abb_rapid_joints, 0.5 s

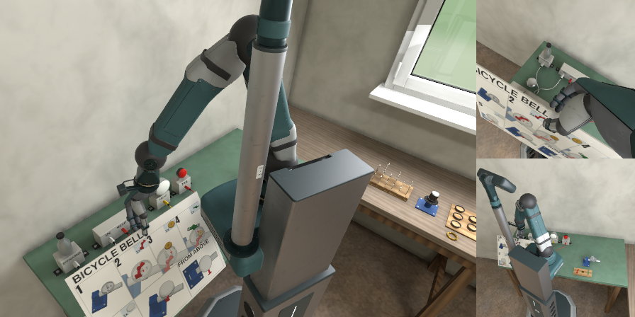R joints -71 12 135 20 59, 145 368 260, -53 4 -85, 82 28 -50, 26, tips 15 26 124, 21 67 125, 4 67 126. Torso joints 743. Camera -432 452 953, 66 -43 -61, -49 -87 9
MoveAbsJ [-71.4,12.3,135.3,20.2,59.3], vmax, fine, tool0;
g_MoveTo 25.8;
Set_thumb [15.5,26.4,124.3];
Set_index [21.3,67.2,125.4];
Set_middle [4.1,67.3,125.6];
Set_torso [742.9];

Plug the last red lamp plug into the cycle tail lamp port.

MoveAbsJ [-72.3,13.4,135.9,18.5,59.6], vmax, fine, tool0;
g_MoveTo 26.0;
Set_thumb [15.6,26.1,124.3];
Set_index [21.3,67.6,125.3];
Set_middle [4.2,67.5,125.7];
